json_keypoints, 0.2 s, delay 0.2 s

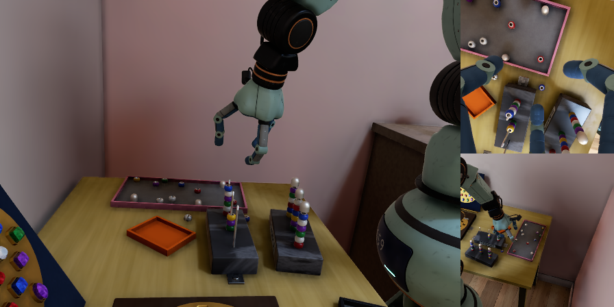R 360 -62 963, 20 -29 -94, -97 6 -23, 71, tips 0 -51 147, 36 20 144, -33 19 141. Base. Camera 344 601 1150, 6 -95 -29, -99 -9 9
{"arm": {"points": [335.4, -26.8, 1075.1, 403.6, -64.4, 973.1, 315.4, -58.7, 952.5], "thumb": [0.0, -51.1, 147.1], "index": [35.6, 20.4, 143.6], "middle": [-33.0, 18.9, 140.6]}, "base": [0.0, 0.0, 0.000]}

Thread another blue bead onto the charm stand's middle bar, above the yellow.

{"arm": {"points": [338.2, -28.1, 1076.8, 382.4, -54.4, 964.5, 325.4, -48.3, 955.7], "thumb": [0.0, -33.1, 134.2], "index": [20.3, 11.6, 132.8], "middle": [-16.9, 9.6, 132.4]}, "base": [-0.2, 0.2, 0.000]}
